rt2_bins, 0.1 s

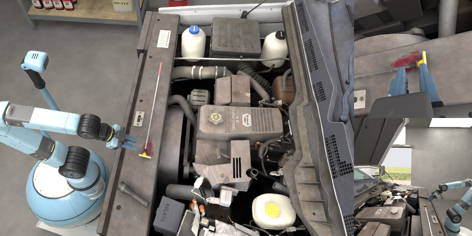R 480 87 1211, 66 22 -71, 21 -97 -11, 22. Camera 842 -426 2322, -16 53 -83, 96 29 0

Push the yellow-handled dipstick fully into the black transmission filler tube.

0 130 125 121 138 132 122 196
